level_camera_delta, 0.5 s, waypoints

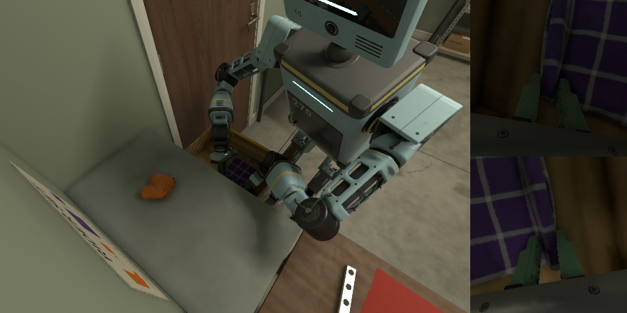R -39 921 567, 6 85 -53, -54 -42 -73, 20. L 72 910 492, -49 87 -10, 56 40 73, 20. Base. Camera 1617, 2 81 59, 100 -2 0

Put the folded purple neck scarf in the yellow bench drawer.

R506446509508500492516 L503456506510500499516 B500500500
